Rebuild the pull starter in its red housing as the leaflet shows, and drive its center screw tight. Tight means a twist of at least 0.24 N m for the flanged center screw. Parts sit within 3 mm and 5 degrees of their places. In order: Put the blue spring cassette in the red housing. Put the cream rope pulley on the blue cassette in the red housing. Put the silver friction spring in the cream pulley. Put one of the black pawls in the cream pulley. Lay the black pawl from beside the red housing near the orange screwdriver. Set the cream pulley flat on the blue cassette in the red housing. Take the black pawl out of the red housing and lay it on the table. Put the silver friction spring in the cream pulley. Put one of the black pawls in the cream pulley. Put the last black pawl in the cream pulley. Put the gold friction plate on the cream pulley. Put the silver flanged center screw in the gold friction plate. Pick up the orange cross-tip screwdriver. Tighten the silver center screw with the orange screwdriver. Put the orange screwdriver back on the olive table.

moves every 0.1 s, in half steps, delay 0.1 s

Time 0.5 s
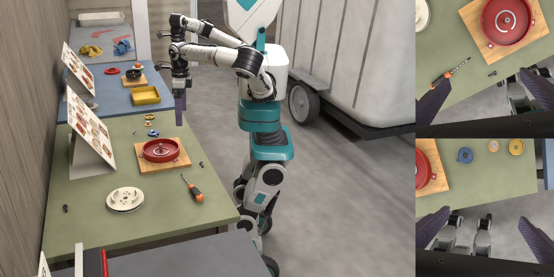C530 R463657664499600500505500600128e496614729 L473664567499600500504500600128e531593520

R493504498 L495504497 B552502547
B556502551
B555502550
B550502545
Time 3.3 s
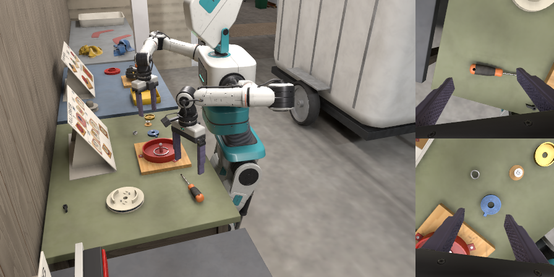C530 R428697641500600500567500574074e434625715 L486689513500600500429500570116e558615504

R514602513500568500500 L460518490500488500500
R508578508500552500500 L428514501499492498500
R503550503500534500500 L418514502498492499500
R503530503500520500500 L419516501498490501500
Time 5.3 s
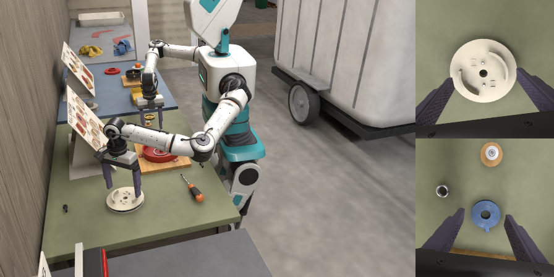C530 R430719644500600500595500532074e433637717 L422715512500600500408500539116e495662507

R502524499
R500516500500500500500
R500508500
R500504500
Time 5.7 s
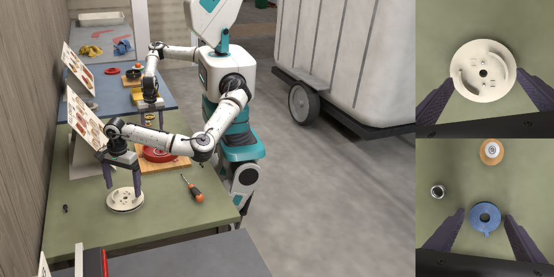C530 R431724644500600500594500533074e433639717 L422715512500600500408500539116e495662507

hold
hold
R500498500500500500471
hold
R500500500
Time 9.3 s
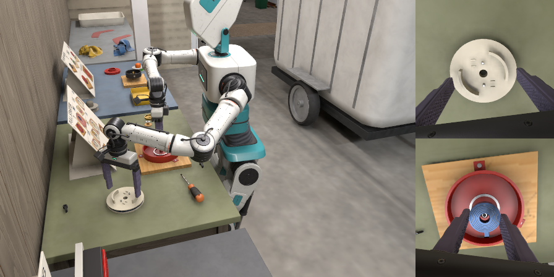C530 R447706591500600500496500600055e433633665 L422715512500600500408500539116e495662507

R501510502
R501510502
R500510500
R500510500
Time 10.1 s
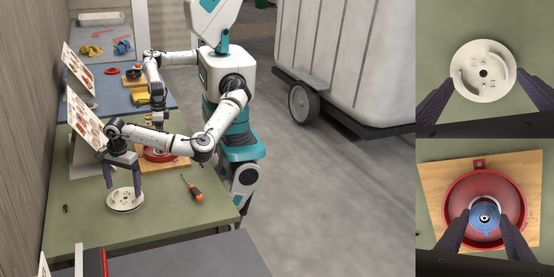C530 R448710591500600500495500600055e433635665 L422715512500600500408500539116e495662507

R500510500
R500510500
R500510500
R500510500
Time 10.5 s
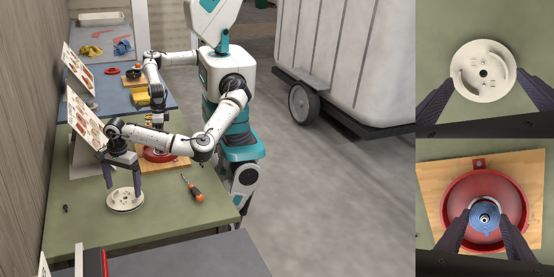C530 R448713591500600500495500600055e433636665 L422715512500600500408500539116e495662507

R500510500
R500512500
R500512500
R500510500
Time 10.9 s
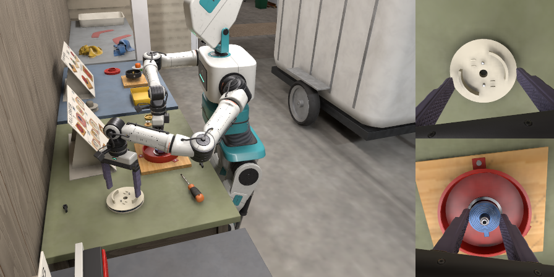C530 R448715591500600500495500600055e433638664 L422715512500600500408500539116e495662507

R500510500
R500510500
R500510500
hold
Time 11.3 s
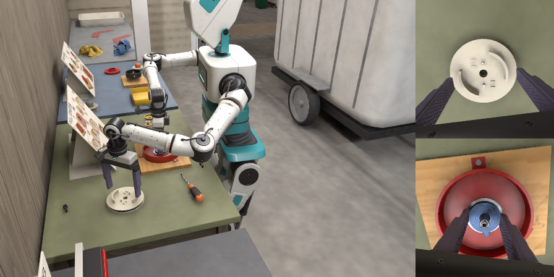C530 R448718591500600500495500600055e433639664 L422715512500600500408500539116e495662507

hold
hold
R500500500
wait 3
R500500500500500500524 L501516498
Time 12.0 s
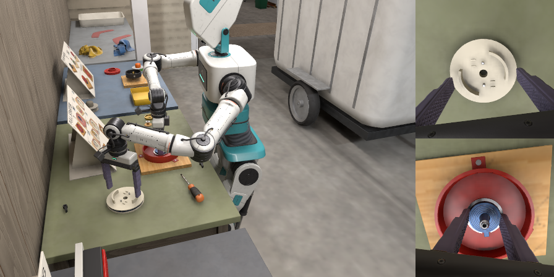C530 R448718591500600500495500600055e433639664 L422715512500600500408500539116e495662507

L503532497
L503532497
L502520499
L500508500
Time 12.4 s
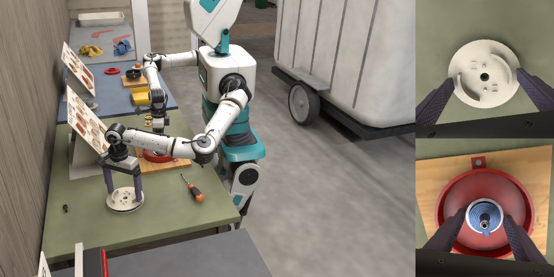C530 R448718591500600500495500600079e433639664 L422720512500600500408500539116e496664507

hold
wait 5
R498500499
hold
hold
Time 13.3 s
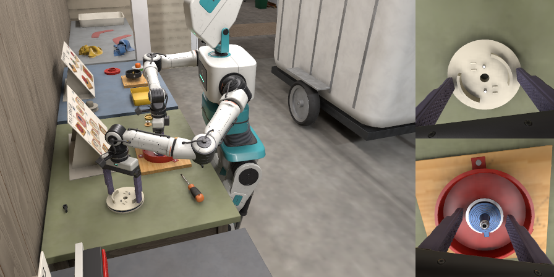C530 R447718591500600500495500600079e433639664 L422721512500600500408500539116e496664507

hold
L500500500500500500470
hold
hold
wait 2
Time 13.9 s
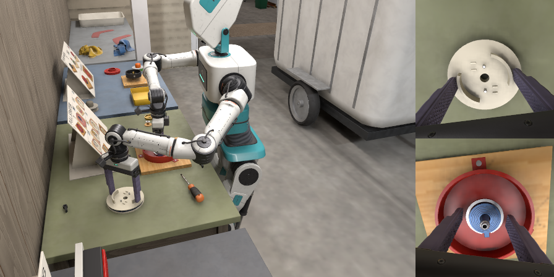C530 R447718591500600500495500600079e433639664 L422721512500600500408500539097e496664507

hold
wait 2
R501484502500500500461 L500484500
R502468501 L501462502500504500500
R502456499 L504436515498530501500
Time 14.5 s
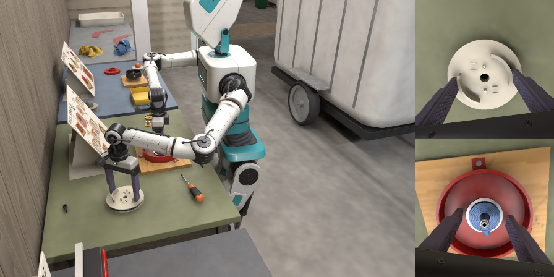C530 R447716591500600500495500600079e433638664 L422718512500600500408500540097e496664507

R495450505500504500500 L511420534499558498500
R475448532500518500500 L521422561499574498500e497452488
R455456562500532500500 L527436586500580500500e504436482
R438474585499542498500 L534454601502582499500e499450490
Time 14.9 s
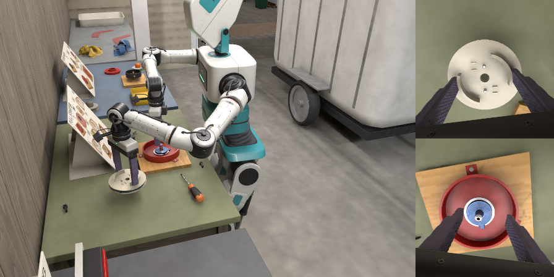C530 R444705596499600500505500600067e432633668 L425702522500600499435501576097e495657505

R427492599499546498500 L536470608501582498500e486466502
R422504602502546499500 L534480611501582498500e479478508
R424510602502546499500 L535486613501582498500e474480511
R426518601502546499500 L537492614501582498500e465482518
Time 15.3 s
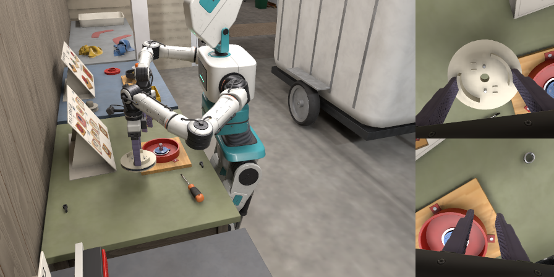C530 R428703617500600499538501592040e429631690 L433696545500600499493501600097e494648504

R425528599502546499500 L535496615501582498500e455482527
R428542594502546499500 L535502615502582499500e453486532
R436552586501546502500 L535506613502582499500e446494539
R458556559501536502500 L536514610501584498500e441502549
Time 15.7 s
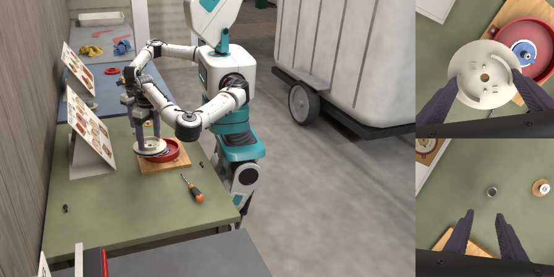C530 R411711639501600500569500573040e431634709 L441696570500600499554501584097e484644510

R479550529500524500500 L533520605501580498500
R490530509500512500500 L525526576502562499500
L516530545502542499500
R500500500502500501500 L508520521502520499500
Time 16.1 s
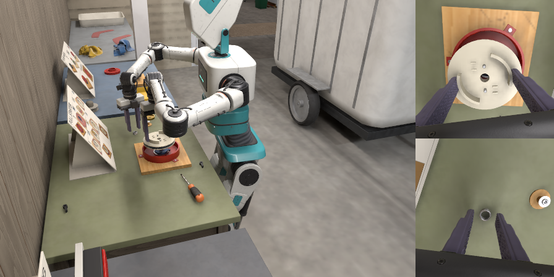C530 R407719645501600499579500561040e433639715 L447701590500600499589500545097e472646520

hold
hold
L500498500500500500500
L500500500
L499502498
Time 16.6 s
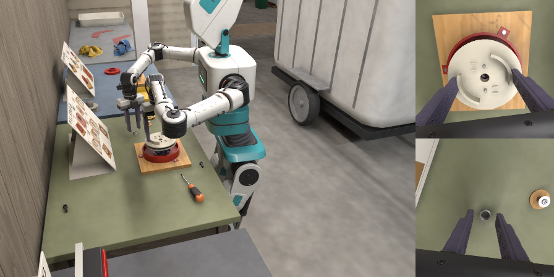C530 R407719645500600500579500561040e432639714 L448702592501600500592500540097e471648522

L499506498501500502500
L500508500
L500508500
L500508500
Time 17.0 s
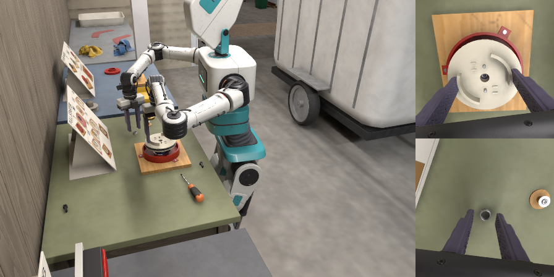C530 R407719645500600500579500561040e432639714 L448704591500600500592500540097e472648521

L500510500
L500510500
L500510500
L500510500
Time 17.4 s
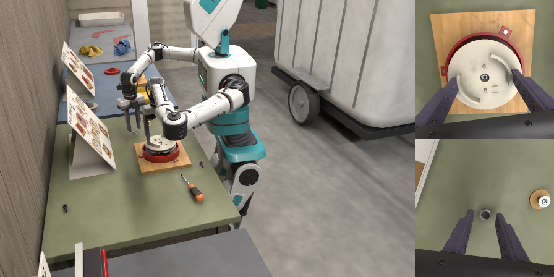C530 R407719645500600500579500561040e432639714 L447706591500600500592500540097e472650521

L500510500
L500510500
L500510500
L500508500
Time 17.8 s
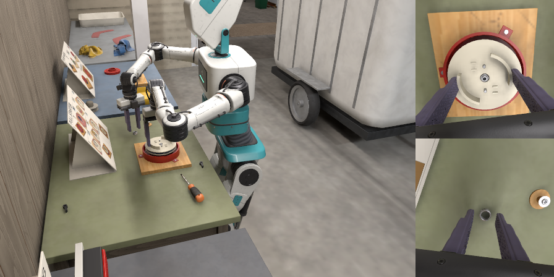C530 R407719645500600500579500561040e432639714 L447709591500600500592500540097e472651521

L500508500
L500510500
L500510500
L500510500
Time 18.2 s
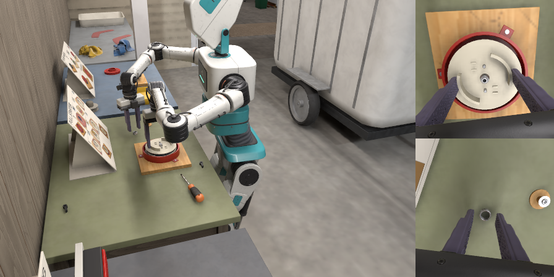C530 R407719645500600500579500561040e432639714 L447711591500600500592500540097e473652521

L500508500
L500504500
hold
R500500500
hold
L500500500
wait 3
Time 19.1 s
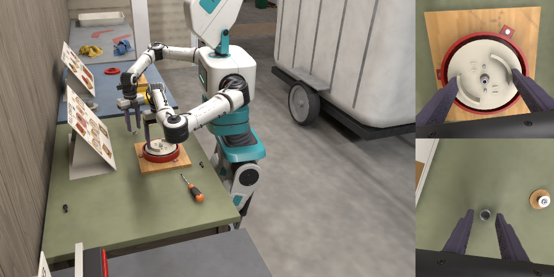C530 R407719645500600500579500561040e432639714 L447712591500600500592500540097e473653521

R502512499 L500500500500500500523
R504524499
R502526499
R500518500
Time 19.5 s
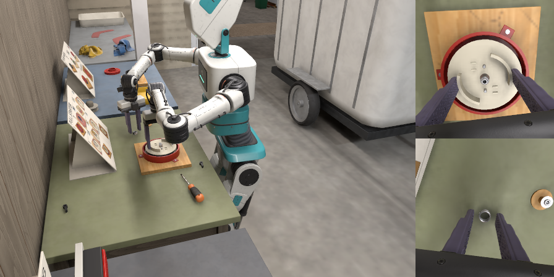C530 R407723645500600500579500561040e432640714 L447712591500600500592500540097e473653521

hold
R500502500
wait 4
R500500500498500501471
hold
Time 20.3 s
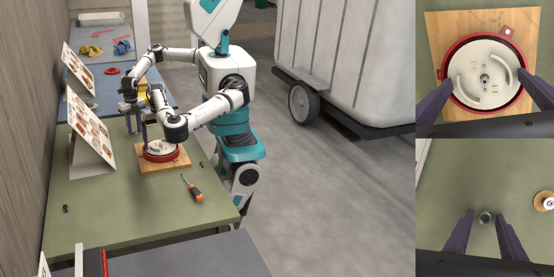C530 R407724645500600500579500561040e432642714 L447712591500600500592500540120e473653521

R500500500500500500500
hold
hold
hold
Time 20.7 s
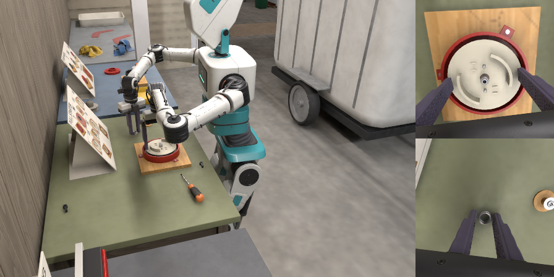C530 R407724645500600500579500561023e432642714 L447712591500600500592500540120e473653521

hold
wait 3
R500484500 L500480500500500500460
R502462499 L495460495500498500460
R508438492500498500500 L473458470505484503460
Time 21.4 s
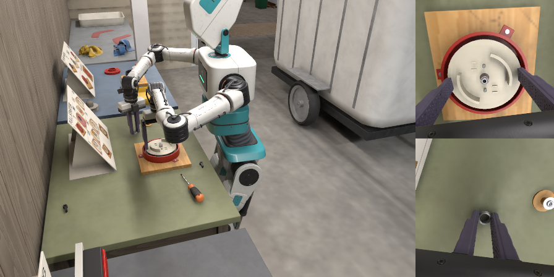C530 R407723645500600500579500561022e432641714 L447710591500600500592500540120e473652521

R518422476500496500500 L449468441509470504460
R535422453502494499500 L432482425512462505466
R550436432502492499500 L421492416513460509500
R559454420499492498500 L418498412511458511500
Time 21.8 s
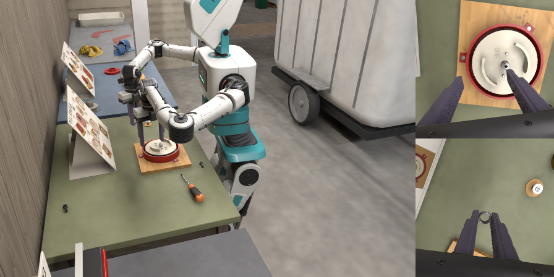C530 R412707639499600500577501563022e432634712 L437703581497600505582500557080e479649514

R564468414499494498500e490474424 L418500410509458512500
R565480412500494500500 L418502410508458512500
R567488409500492500500 L418502410508458512500
R567498409499492498500 L417504409506456513500e516498489
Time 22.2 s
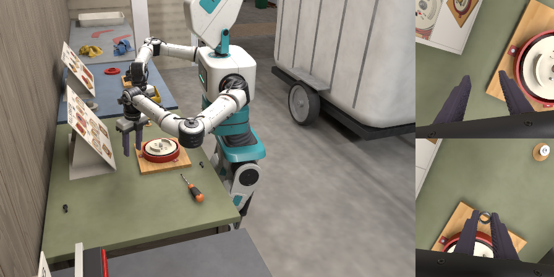C530 R426700621500600500574500568022e430628695 L419703561486598511560500580052e487650508

R567504409498494499500 L417506409506456515500e509496494
R567512409498494501500 L417508409504458515500
R562520415498494501500 L417510409502458516500
R545530438498494501500 L415512409502458516500
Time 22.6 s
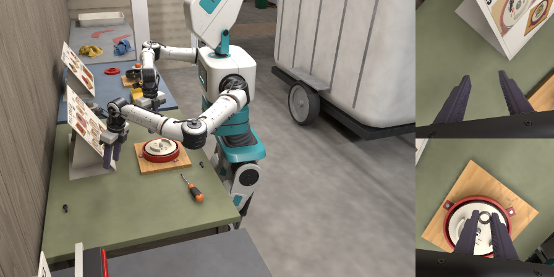C530 R441700601500600501570500571022e431629675 L401704540474596509531499595052e489650507

R526532466 L415514409500458516500
R509520487 L417518409498456517500
L418524410498456517500
R500500500 L420532412496458518500
